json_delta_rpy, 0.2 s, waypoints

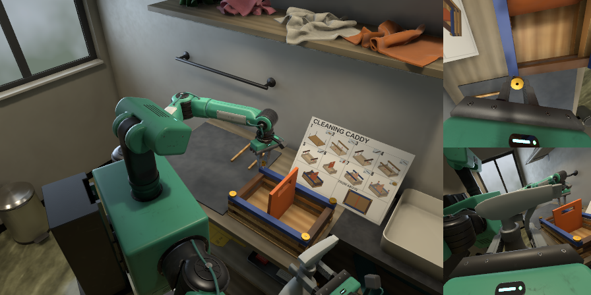R 310 -321 313, -12 99 -1, 98 12 -17, 51. L 584 186 148, -1 0 -100, -100 0 1, 25. Base. Camera -67 -596 1000, 40 69 -61, 86 -51 -2

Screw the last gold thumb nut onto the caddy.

{"right": {"position": {"x": 0.0, "y": 0.2, "z": 0.7}, "rotation": {"roll": -0.1, "pitch": 0.1, "yaw": 0.0}, "grip": 0.42}, "left": {"position": {"x": 4.3, "y": 1.5, "z": -0.7}, "grip": 0.00}}
